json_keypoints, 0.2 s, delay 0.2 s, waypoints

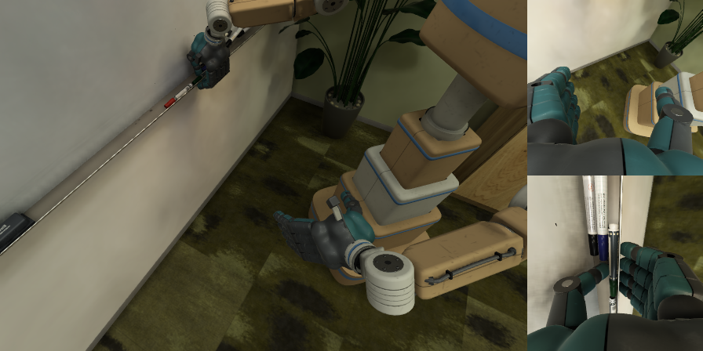R 689 -495 862, 28 -32 -91, -64 64 -42, 16, tips 0 -23 179, 43 18 182, 14 18 182, -14 18 182, -43 18 182. L 499 178 872, 2 -79 -62, -96 -18 19, 155, tips 0 92 181, 43 -89 184, 14 -89 184, -14 -89 184, -43 -89 184. Camera 718 432 1478, -16 -55 -82, -96 27 1
{"right": {"points": [655.6, -457.0, 970.7, 700.4, -506.9, 869.5, 677.5, -483.7, 854.3], "thumb": [0.0, -23.3, 178.7], "index": [42.7, 18.5, 181.7], "middle": [14.2, 18.5, 181.7], "ring": [-14.2, 18.5, 181.7], "little": [-42.7, 18.5, 181.7]}, "left": {"points": [495.9, 272.5, 946.3, 414.3, 162.2, 889.1, 583.4, 193.7, 855.7], "thumb": [0.0, 92.0, 180.6], "index": [42.7, -89.0, 183.9], "middle": [14.2, -89.0, 183.9], "ring": [-14.2, -89.0, 183.9], "little": [-42.7, -89.0, 183.9]}}

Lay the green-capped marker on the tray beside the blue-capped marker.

{"right": {"points": [651.5, -454.5, 960.8, 699.7, -507.8, 862.8, 676.1, -483.8, 845.4], "thumb": [0.0, -21.3, 177.7], "index": [42.7, 21.5, 181.7], "middle": [14.2, 21.5, 181.7], "ring": [-14.2, 21.5, 181.7], "little": [-42.7, 23.0, 181.8]}, "left": {"points": [493.8, 271.8, 948.1, 412.8, 161.8, 889.9, 581.4, 194.0, 857.0], "thumb": [0.0, 91.9, 181.0], "index": [42.7, -89.6, 183.9], "middle": [14.2, -88.3, 183.9], "ring": [-14.2, -88.3, 183.9], "little": [-42.7, -88.3, 183.9]}}
